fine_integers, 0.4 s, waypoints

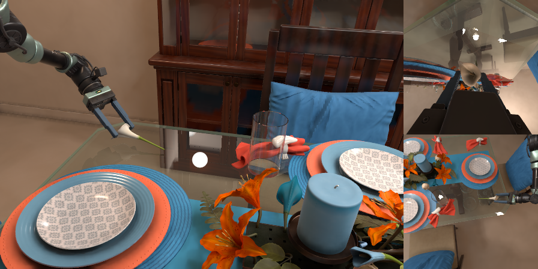R 380 -64 802, -36 -72 -60, 88 -47 4, 48. Camera -381 -446 1262, 85 16 -50, 20 -98 2
38013,-6352,80154,21056,12404,-10220,4837

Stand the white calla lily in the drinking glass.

37438,-8512,84154,23223,10192,-9044,4500
